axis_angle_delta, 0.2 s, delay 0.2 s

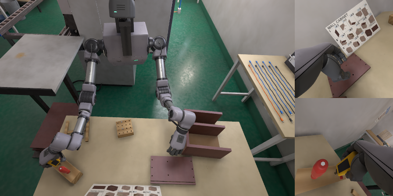R 670 -478 930, 2 -5 -100, 27 -96 5, 29, tips -11 25 119, 22 63 124, 5 75 126, -14 80 122, -32 67 109. L 675 203 977, -6 -14 -99, -92 39 0, 36, tips 15 -21 124, 23 -72 125, 5 -72 125, -13 -73 121, -34 -74 109. Base. Camera 960 -3 1855, -60 11 -79, 14 99 3

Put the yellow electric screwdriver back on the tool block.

right position: 0.1 0.0 -0.1; rotation: 0.88 -0.48 -0.01 0.2; gripper: 1.4; thumb: 2.3 4.9 -2.2; index: -0.2 -2.6 -1.3; middle: 0.0 -2.4 -0.9; ring: 0.2 -0.9 -0.1; little: 0.0 0.0 0.0
left position: 0.0 0.0 0.0; gripper: 3.7; thumb: 0.1 0.0 0.0; index: 0.0 0.0 0.0; middle: 0.0 0.0 0.0; ring: 0.0 0.0 0.0; little: 0.0 -0.1 -0.1
base: 0.0 0.0 0.0
